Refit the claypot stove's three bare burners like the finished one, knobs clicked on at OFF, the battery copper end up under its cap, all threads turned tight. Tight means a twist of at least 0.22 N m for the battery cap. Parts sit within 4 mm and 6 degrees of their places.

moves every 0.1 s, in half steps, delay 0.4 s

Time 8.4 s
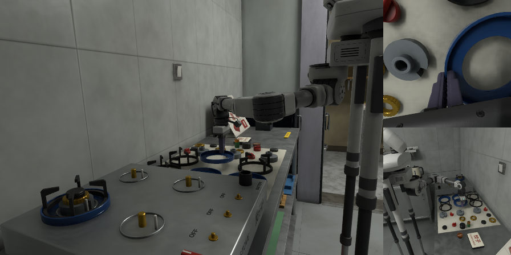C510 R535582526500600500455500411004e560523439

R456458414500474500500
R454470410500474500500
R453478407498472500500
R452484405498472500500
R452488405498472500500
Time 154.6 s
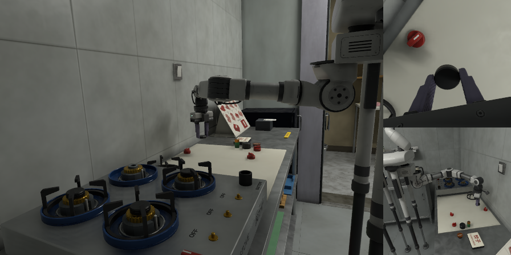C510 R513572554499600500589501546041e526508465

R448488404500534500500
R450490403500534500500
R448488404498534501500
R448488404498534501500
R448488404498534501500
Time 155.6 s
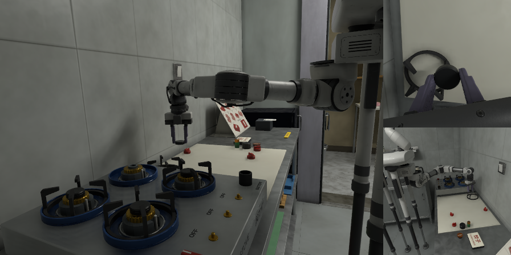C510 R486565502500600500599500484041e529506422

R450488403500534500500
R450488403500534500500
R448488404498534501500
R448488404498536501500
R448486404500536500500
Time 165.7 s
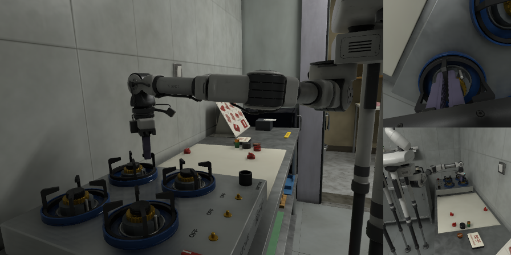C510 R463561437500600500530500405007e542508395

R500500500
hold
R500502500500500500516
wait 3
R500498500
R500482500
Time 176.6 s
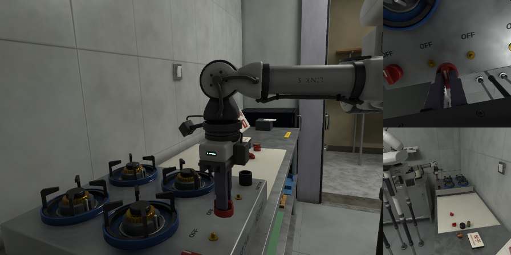C510 R512562357500600500546500589011e601507340

R483512484
R491516488
R497524495
R498534499
R498534501
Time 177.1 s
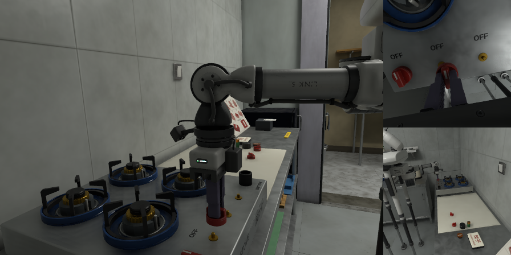C510 R507564352500600500546500589011e596508341

R500532500
R500532500
R500540500
R499540498
hold
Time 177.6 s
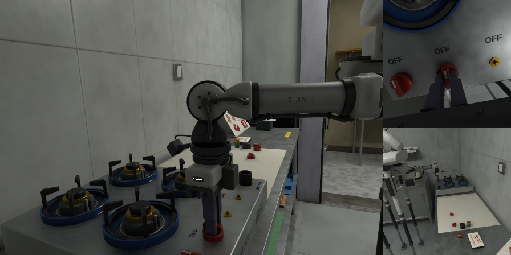C510 R506570351500600500546500589011e596511341

hold
R500524500
R500510500
R500502500
R499498498
R499496498
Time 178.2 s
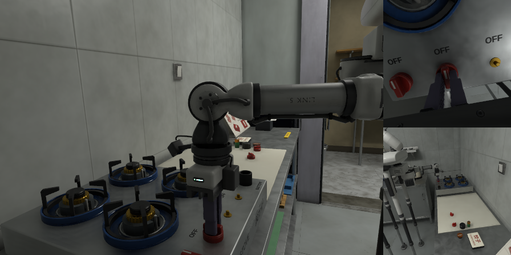C510 R506570351499600500546500589011e596512341

hold
hold
R500496500499500498517
hold
hold
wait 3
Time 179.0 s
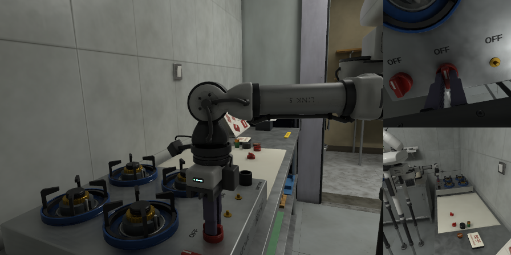C510 R506570351500600500546500589011e596511341

R500490500
R501474502
R506452515501504502500
R516434539500506500500
R525434566500510500500
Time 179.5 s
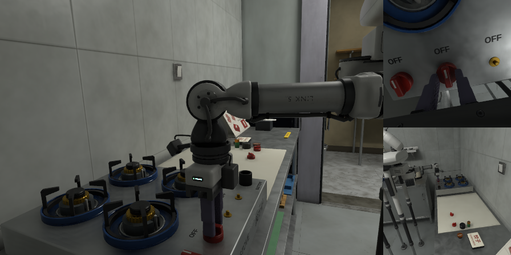C510 R506570351500600500546500589028e596511341

R533452586500512500500
R537474596500514500500
R537486602499514498500
R538496604499514498500
R538502606502514499500e488504503
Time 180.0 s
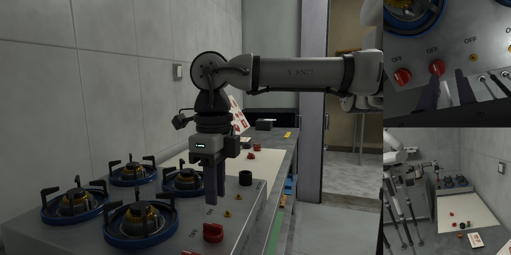C510 R509556359500600500550500587028e598504341

R540508603502516499500
R539512601500516500500
R537514602500514500500
R538514604502514499500
R538516604502514499500
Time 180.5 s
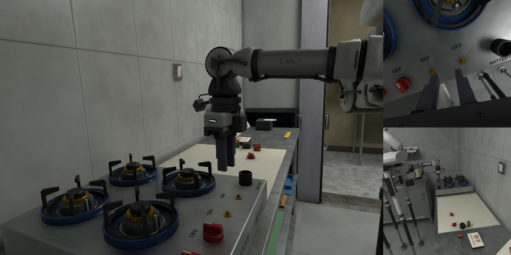C510 R519552386500600499561501580028e597501342

R539518601501514498500
R539520601499514498500
R537522602500516500500
R537522602502516499500
R537522600502514499500
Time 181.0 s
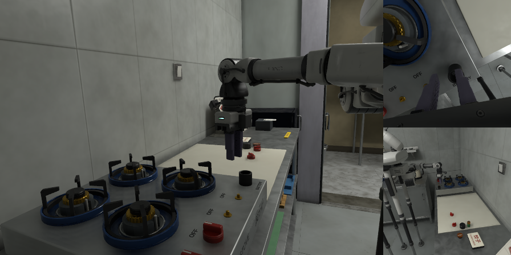C510 R529556414499600500571501570028e588500346

R537522600502514499500e427508562
R537524602500514500500e424510572
R537524602500514500500
R537524602502514499500
R537524602502514501500
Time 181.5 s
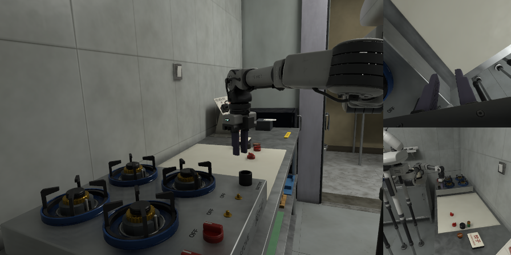C510 R539562442500600499580500560028e570500357

R538524599502514499500
R538524599502514499500
R537526602500514500500
R537526602500516500500e461518612
R537524602502516499500e471522609
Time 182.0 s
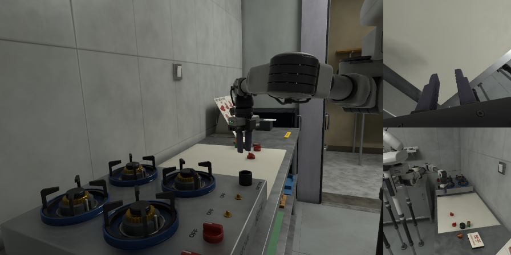C510 R549568469500600499587500549028e550501379

R538522599502514499500e480524613
R539522601502514499500
R539522601502514501500
R537520600501514502500
R533514585500512500500
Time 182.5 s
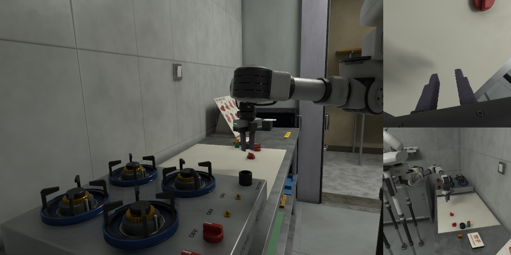C510 R559576499500600499594500535028e537506416

R524506562502508499500
R514502536502506499500
hold
hold
hold
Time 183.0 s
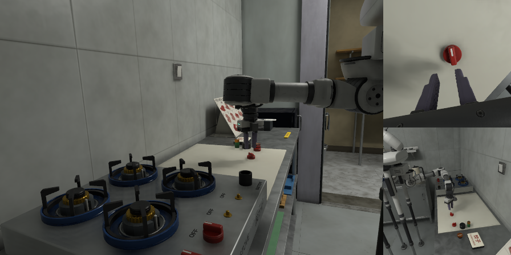C510 R569581524500600499597500523028e537510442

hold
hold
hold
R498500501
hold
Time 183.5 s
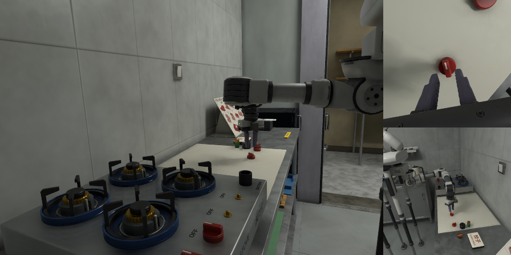C510 R570581527500600500598500521028e538510444

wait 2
R501518498500498500500
R501536496
R501544498500498500500
R500540500500498500472
R500528500
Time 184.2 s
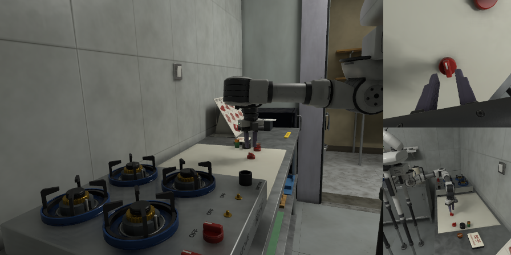C510 R569581527500600500598500521028e537510444

R500514500
hold
hold
hold
hold
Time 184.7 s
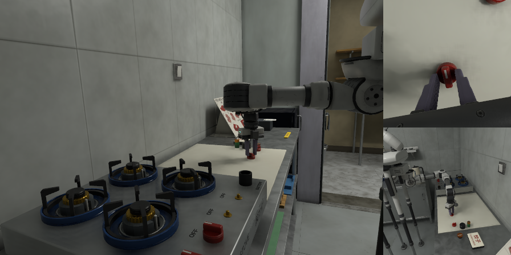C510 R570591527500600500597500523028e537515444

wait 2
R499484498
R498462492
R493438475500496500500
R488422456500492500500
R481420437500488500500
